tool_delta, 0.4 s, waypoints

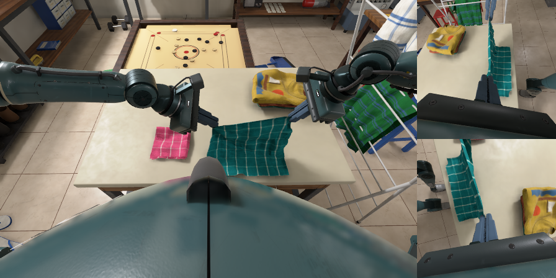R 237 398 353, -28 94 21, -2 -23 97, 2. L 12 401 338, 71 68 16, -5 28 -96, 2. Base. Head 0 55. Camera 1355, 0 82 57, 100 0 0

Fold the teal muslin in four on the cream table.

R488531539499500500498 L467472526501499501498 B500500500
